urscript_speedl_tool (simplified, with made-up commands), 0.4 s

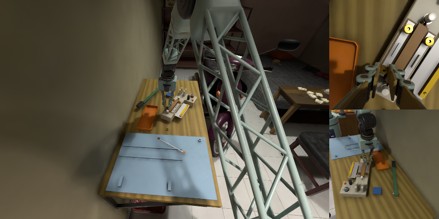R 20 666 776, 0 100 0, 99 1 -14, 19. Camera 760, 0 68 74, 100 0 0

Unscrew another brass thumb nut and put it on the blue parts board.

speedl(in_tool([0.000, 0.000, 0.000, 0.00, 0.00, -1.55]), a=5)
rq_move(239)
